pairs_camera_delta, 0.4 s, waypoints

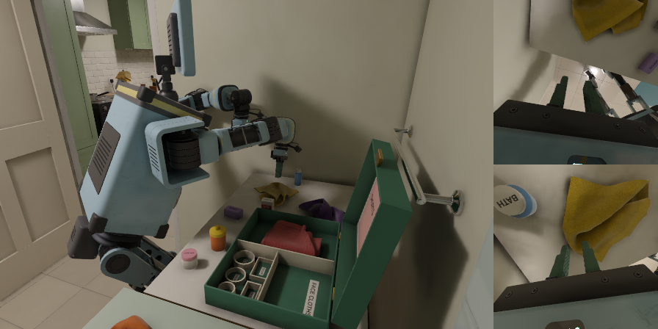R 150 50 1343, -11 99 7, -34 3 -94, 24. L -21 -94 1292, 1 93 36, -29 35 -89, 29. Base. Camera 1389, 0 -93 -36

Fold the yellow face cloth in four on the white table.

R: position x=+7 y=-24 z=-20 rotation rx=+8.0 ry=+6.2 rz=-1.5 grip=+4 | L: position x=+5 y=+17 z=+3 rotation rx=-0.1 ry=-7.2 rz=-2.7 | base forward=+0 left=+0 turn_left=+0.0
